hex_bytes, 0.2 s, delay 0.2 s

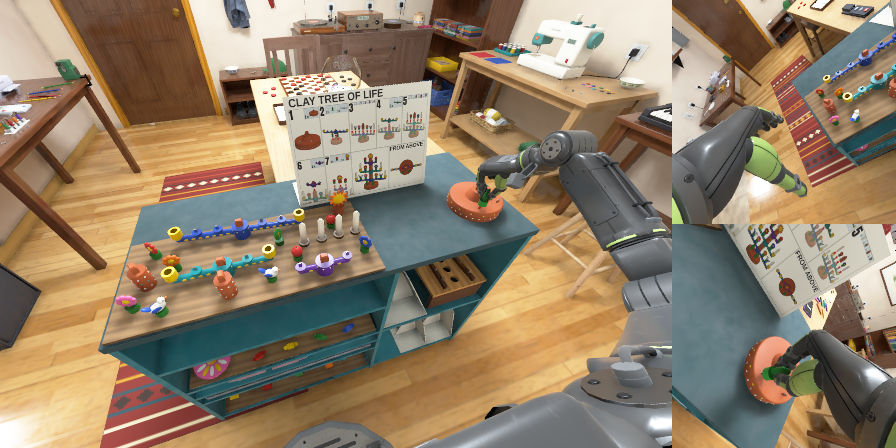R 403 446 557, 20 97 14, -54 -1 84, 0, tips 15 37 125, 23 53 126, 6 52 125, -10 43 56, -22 42 51. L -486 270 138, -1 100 1, 30 1 -95, 96, tips 15 12 123, 21 -106 124, 4 -106 125, -13 -107 122, -28 -104 102. Base. Camera 535, 0 71 71, 100 0 0

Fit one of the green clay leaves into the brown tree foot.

7FB80B80B7DE80C86AFFF800800800800800800800800800800800800800800800800800800800800800000800800800800800800800800800800800800800800800800800800
